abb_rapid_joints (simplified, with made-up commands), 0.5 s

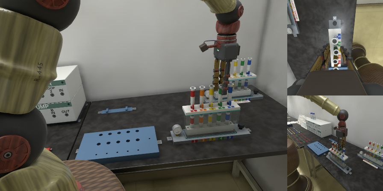R joints 69 30 22 68 1 59 37, 287 -650 1028, 1 0 -100, -96 29 -1, 38. Torso joints 257. Base. Camera -278 -142 1352, 86 -28 -43, -35 -93 -9
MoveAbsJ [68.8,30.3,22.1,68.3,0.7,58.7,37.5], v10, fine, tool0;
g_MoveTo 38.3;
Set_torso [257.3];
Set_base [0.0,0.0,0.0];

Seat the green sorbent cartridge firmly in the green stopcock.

MoveAbsJ [68.7,30.2,22.2,68.4,0.7,58.6,37.5], v10, fine, tool0;
g_MoveTo 4.5;
Set_base [-0.1,-0.2,0.0];
